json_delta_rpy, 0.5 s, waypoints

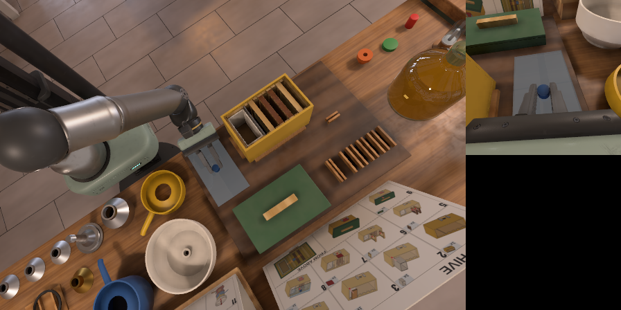R 321 347 38, 80 -7 -60, -8 -100 1, 21. Base. Camera 567 399 768, -32 1 -95, 53 83 -16

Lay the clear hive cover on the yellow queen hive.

{"arm": {"position": {"x": -0.7, "y": 21.1, "z": 127.5}, "rotation": {"roll": 0.1, "pitch": 0.2, "yaw": 9.6}, "grip": 0.09}, "base": {"forward": 0.0, "left": 0.1, "turn_left": 0.0}}
